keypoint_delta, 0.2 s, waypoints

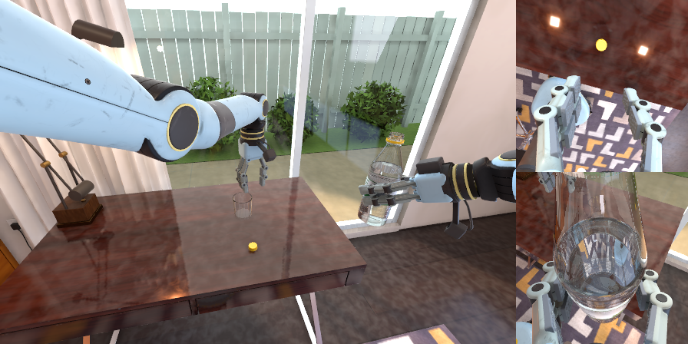R 262 278 436, -58 50 64, 73 -1 68, 60. L -15 352 576, 0 100 -1, 90 0 44, 48. Head 34 28. Camera 615, 0 47 88, 100 0 0

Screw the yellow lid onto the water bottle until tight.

R499542500505501505498500497 L500544500 E500500
